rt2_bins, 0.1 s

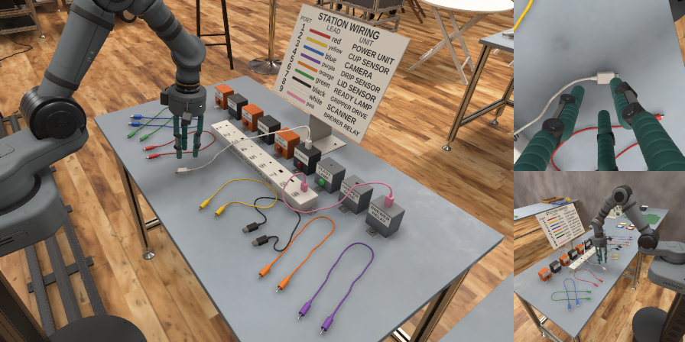R 506 99 76, -12 5 -99, -96 -28 10, 39. Base. Camera 178 -742 694, 45 64 -62, 82 -57 0

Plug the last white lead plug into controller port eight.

0 127 127 118 128 129 130 179 128 128 128
